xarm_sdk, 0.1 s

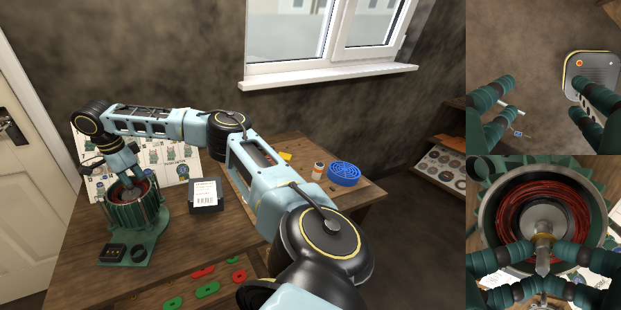R 557 -332 166, -6 -13 -99, 95 -31 -1, 14, tips 19 -15 109, 19 15 109, -19 6 108, -19 -6 108. L 303 400 241, 0 0 -100, 0 -100 0, 56, tips 19 36 131, 19 -36 131, -19 -37 131, -19 36 131. Base. Head -62 34. Camera 95 -77 574, 39 -73 -57, -88 -47 0
right.set_servo_cartesian([556.7, -332.4, 166.0, -179.2, 8.0, 72.0])
right.set_gripper_position(107)
right.move_thumb(18.7, -14.9, 109.1)
right.move_index(18.6, 15.4, 108.7)
right.move_middle(-18.6, 6.3, 108.0)
right.move_ring(-18.6, -6.3, 108.1)
left.set_servo_cartesian([303.1, 400.3, 241.2, 179.8, -0.2, 0.1])
left.set_gripper_position(428)
left.move_thumb(18.8, 36.0, 131.0)
left.move_index(18.6, -36.4, 130.9)
left.move_middle(-18.6, -36.5, 130.9)
left.move_ring(-18.6, 36.3, 131.0)
base.move(0.0, 0.0, 0.0)
head.move(-61.7, 34.5)

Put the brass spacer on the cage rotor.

right.set_servo_cartesian([556.8, -332.6, 154.6, -179.3, 8.0, 72.0])
right.set_gripper_position(0)
right.move_thumb(18.7, -11.5, 106.9)
right.move_index(18.6, 11.3, 106.2)
right.move_middle(-18.6, 3.8, 106.7)
right.move_ring(-18.6, -3.8, 106.9)
left.set_servo_cartesian([303.2, 400.3, 241.1, 179.8, -0.2, 0.1])
left.set_gripper_position(427)
left.move_thumb(18.8, 36.2, 131.0)
left.move_index(18.6, -36.6, 130.9)
left.move_middle(-18.6, -36.7, 130.9)
left.move_ring(-18.6, 36.1, 131.0)
base.move(0.0, -0.1, 0.0)
